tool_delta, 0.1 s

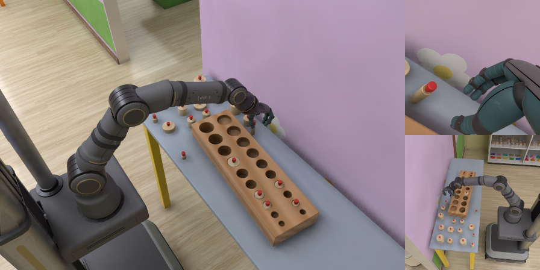R 161 844 820, 0 100 0, 94 0 34, 32, tips 12 17 105, 20 61 106, 6 62 105. Base. Camera 939, -3 74 68, 100 4 0

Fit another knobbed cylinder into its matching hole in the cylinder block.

R543504508500500494500t500500500i500501500m500500500 B500500500
